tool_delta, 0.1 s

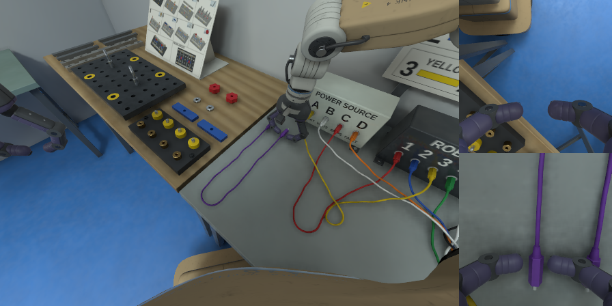R 171 414 377, 0 100 0, -75 0 66, 22, tips 0 -20 130, 0 19 130. L -322 239 179, 0 100 0, -98 0 -17, 22, tips 0 20 130, 0 -19 131. Base. Camera 414, 0 80 60, 100 0 0

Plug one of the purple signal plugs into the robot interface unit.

R500500500500500500492t500507500i500495500 L500500500500500500501t500501500i500500500 B500500500
